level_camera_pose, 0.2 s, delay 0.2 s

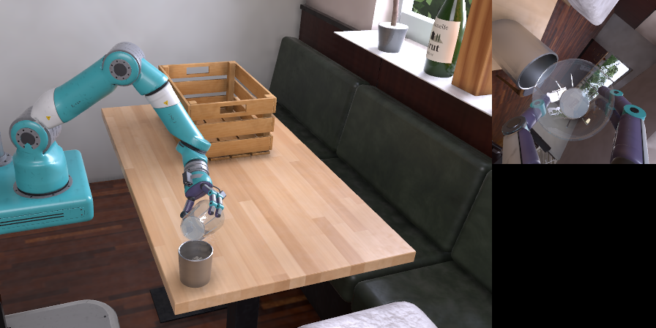R -59 690 1011, 17 34 -92, 71 -70 -13, 63, tips 0 -40 122, 10 39 123, -10 36 123. Camera 1600, 3 47 88, 100 -6 0
R485672503517534408571430487063t500500500i500500500m500500500

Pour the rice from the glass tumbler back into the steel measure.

R497670525529567431560431459048t500528494i500477497m500479496
